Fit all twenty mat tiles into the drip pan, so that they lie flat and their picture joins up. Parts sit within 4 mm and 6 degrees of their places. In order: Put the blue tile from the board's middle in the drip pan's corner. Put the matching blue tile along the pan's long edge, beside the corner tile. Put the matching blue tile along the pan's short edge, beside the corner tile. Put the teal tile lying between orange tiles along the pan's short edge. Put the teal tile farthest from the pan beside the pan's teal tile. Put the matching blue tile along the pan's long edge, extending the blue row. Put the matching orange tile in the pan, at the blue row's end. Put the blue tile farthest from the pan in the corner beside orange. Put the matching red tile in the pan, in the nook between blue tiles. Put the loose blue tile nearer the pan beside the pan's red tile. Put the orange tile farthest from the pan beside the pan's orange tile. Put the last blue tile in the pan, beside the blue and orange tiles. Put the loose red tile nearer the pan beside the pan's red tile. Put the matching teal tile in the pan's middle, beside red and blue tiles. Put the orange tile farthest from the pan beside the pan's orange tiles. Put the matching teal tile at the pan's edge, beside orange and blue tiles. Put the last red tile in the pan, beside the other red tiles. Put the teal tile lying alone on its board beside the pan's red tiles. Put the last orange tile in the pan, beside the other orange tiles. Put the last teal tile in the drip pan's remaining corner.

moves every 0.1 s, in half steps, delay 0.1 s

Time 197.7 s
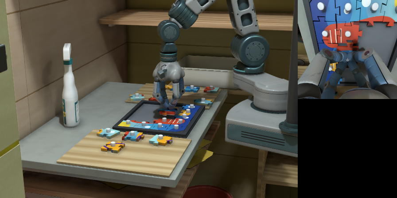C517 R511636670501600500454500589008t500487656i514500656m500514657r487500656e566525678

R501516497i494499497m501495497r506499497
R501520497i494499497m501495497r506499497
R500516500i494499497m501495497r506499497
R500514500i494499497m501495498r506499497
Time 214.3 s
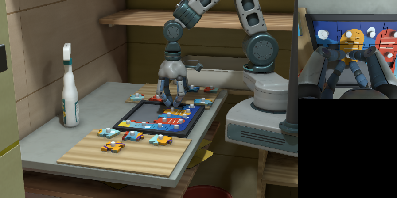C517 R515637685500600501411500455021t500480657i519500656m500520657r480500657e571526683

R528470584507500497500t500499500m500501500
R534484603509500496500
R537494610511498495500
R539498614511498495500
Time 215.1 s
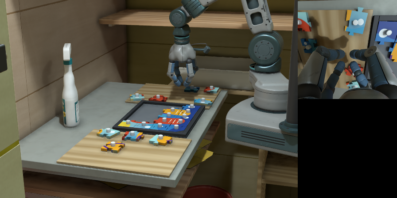C517 R528630725505599512412510454024t500479657i521500657m500521657r479500658e579526691

R537502606511498495500
R531502595511500495500e498516531
R524504574510500498500
R515504546
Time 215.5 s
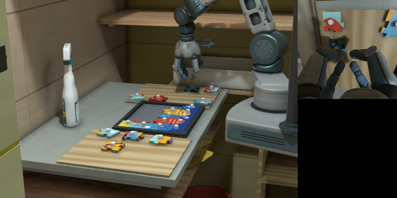C517 R535630748507598520412516455024t500479657i521500657m500521657r479500658e578528697

R507502523504500498500
R501502508
hold
hold
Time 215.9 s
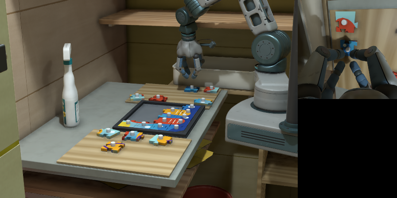C517 R537631754508597522413518455024t500479657i521500657m500521657r479500658e578530700

hold
hold
R502518504
R505536507
R508546508
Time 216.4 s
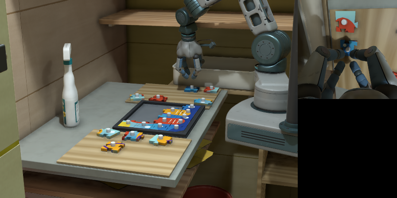C517 R537632755508597523413518455024t500479657i521500657m500521657r479500658e577530700

R506544508
R504534509
R501524508
R502514504
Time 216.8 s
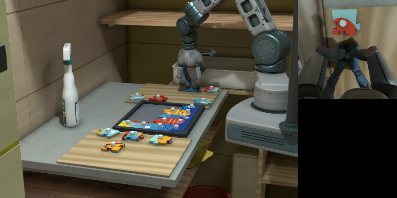C517 R538641756508597522413518455024t500479657i521500657m500521657r479500658e574533704

R501508502
R500504500
hold
Rt500505500i496500501m500497501r505500500
hold
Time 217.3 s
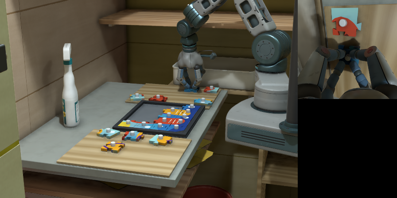C517 R539642757508597523412518455023t500479657i521500657m500521657r479500658e574534705

Rt500505500i496500500m500496501r505500500
Rt500505500i495500500m500496500r505500500
Rt500505500i495500500m500495500r505500500
Rt500501500i501500500m500495500r505500500
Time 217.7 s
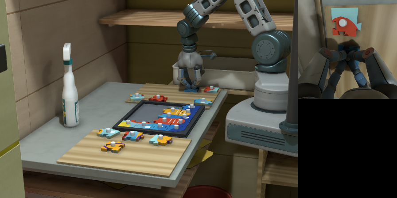C517 R538643757508597523412518455012t500485658i516500657m500516657r484500658e574534705

Rt500501500i499500500m500499500r501500500
Rt500504498i494500497m500496497r505500497
Rt500506497i491500496m500495497r506500496
R498502496498500501500
R495500489496500502500t500504498i493500497
R493500477491500504500
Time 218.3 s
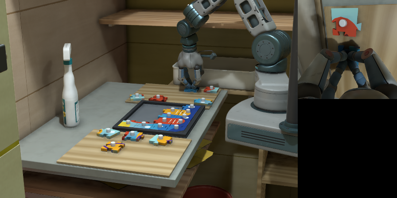C517 R538643757508597522412517455008t500487657i514500657m500514657r487500657e574534705

R488502466487500505500
R487502458482500508500
R484502450479500507500
R485502452479500507500
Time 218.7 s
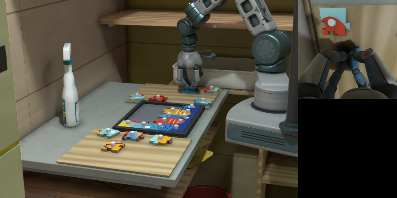C517 R536643750505599514412511454008t500487657i514500658m500514657r487500657e575533704

R485504459481498506500
R490504472487500505500
R495504483493500503500
hold
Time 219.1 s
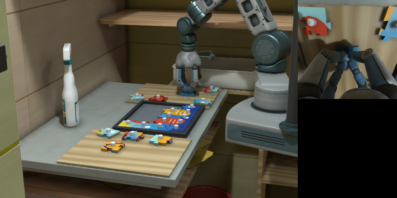C517 R534643742501600502412502453008t500487657i514500658m500514657r487500657e576532704

R498504496
hold
Rm501494497r505500498
hold
R499502498t500502499i496500498m500497498r503500499
R499498498t500501500i501500500m500501500r500500499
Rt500498500i502500500m500502500r498500500
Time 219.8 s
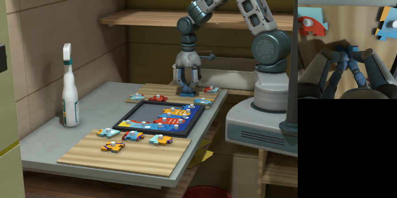C517 R533642741500600501412501453009t500487657i515500658m500514657r487500657e576532704

R498498501498500501500t500496500i504500500m500504500r496500500
Rt500492500i506500500m500506500r493500500
hold
hold
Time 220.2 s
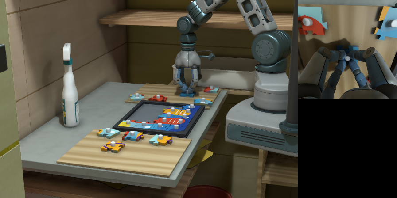C517 R533642741500600500412500453019t500481657i519500658m500519657r482500657e576532704

Rt500499500
hold
R502502499
R501506497
R501510497
R499508498
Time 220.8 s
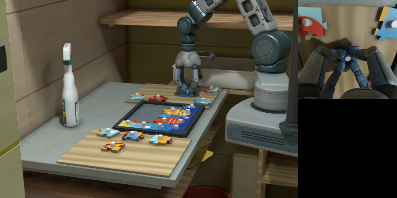C517 R533643741500600500412500453024t500478657i522500658m500521657r479500657e576532704

hold
hold
Rt500505500i495500500m500495500r504500500
hold
Rt500505500i495500500m500495500r504500500
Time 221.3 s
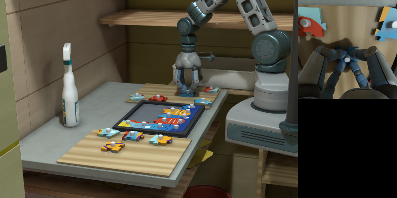C517 R533643740500600500412500453022t500480657i520500658m500520657r480500657e576532705

Rt500505500i495500500m500495500r504500500
Rt500505500i495500500m500495500r504500500
Rt500500499i495500500m500499500r504500500
Rt500502498i497500498m500496498r503500498
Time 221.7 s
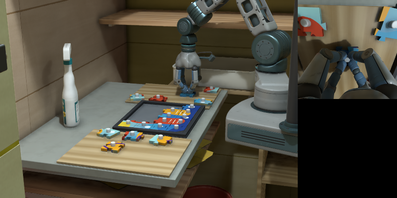C517 R533643740500600500412500453011t500485658i515500658m500515658r484500658e576532704

Rt500506497i493500496m500492496r507500496
Rt500509496i489500493m500487493r511500493
Rr511500494
Ri489500494
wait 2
R500498500
R500492500
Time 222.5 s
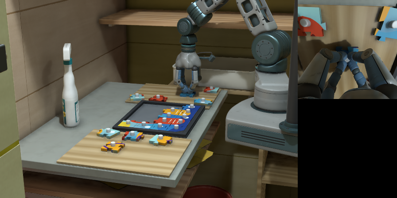C517 R533643740500600500412500453009t500486657i513500657m500514657r485500657e576532705

R500482500
R500472500500502500500
R498466494500508500500
R495466487500514500500
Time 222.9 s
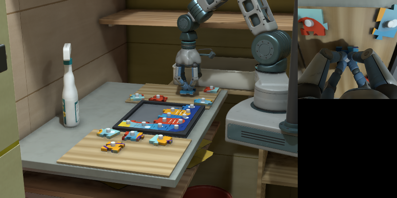C517 R533639740500600500411500454009t500486657i513500657m500514657r485500657e577531703

R488470470500530500500
R483478455500546500500
R480488441499560498500
R477494434499570498500
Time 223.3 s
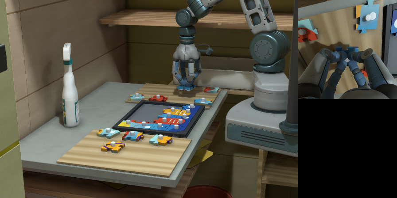C517 R531634733500600500403500478009t500486657i513500657m500514657r485500657e579528699

R475498430500574500500
R475498430500574500500e499494477
R475500430500574500500
R476500432498574501500
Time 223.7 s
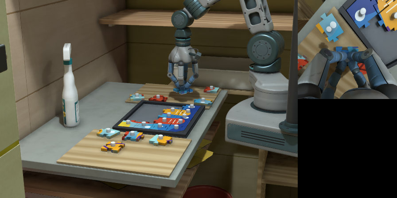C517 R526633719501600501404500530009t500486657i513500657m500514657r485500657e578526693

R474502431498574501500
R474502431500574500500
R478504437500568500500
R482508447500558500500
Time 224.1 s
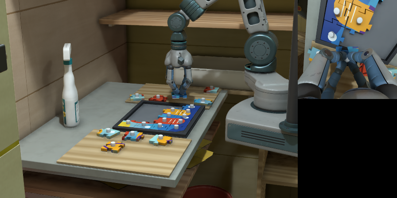C517 R521634704501600501432500574009t500486657i513500657m500514657r485500657e576525688

R487512464498540501500
R493514479498522501500
R496508491500510500500
hold
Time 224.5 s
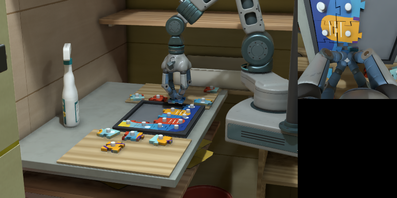C517 R519636697501600500453500588009t500486657i513500657m500514657r485500657e573525686

R500500500
hold
hold
R503514501
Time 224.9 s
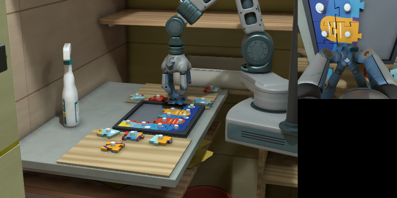C517 R519636697501600500454500589009t500486657i513500657m500514657r485500657e573525685

R504526500500502500500
R504526500
R500518500
R500514500
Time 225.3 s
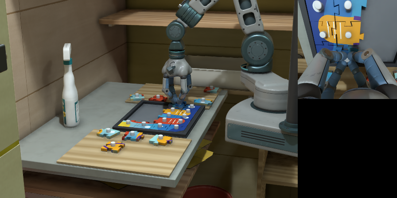C517 R520640697501600500454500589009t500486657i513500657m500514657r485500657e570525686

R500512500
R500516500
R499520498
hold
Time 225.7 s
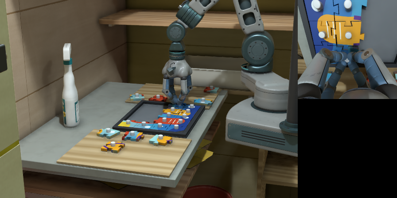C517 R520641697500600500454500589009t500486656i512500656m500514657r484500657e570526686

hold
hold
R497496499
R497478499
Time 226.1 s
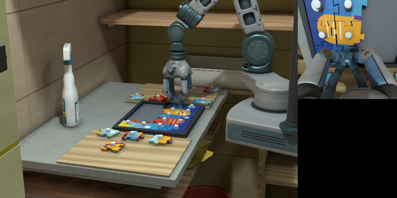C517 R520641697500600499454500589008t500487656i512500656m500514657r484500657e570526687

R499470498502500499500
R502472499i488500494
R500486500
hold
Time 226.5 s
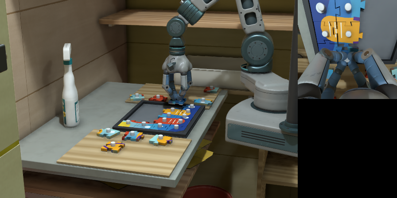C517 R520636697500600500454500589009t500486657i513500657m500514657r485500657e573525685

hold
hold
R500512500500498500500
R500524500
R500526500m501489494r510500495
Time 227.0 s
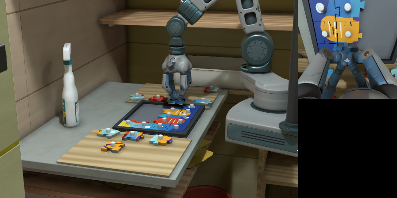C517 R520637697500600500454500589009t500486657i513500657m500514657r485500657e573525685

R500518500
R500514500
R500514500
R500512500
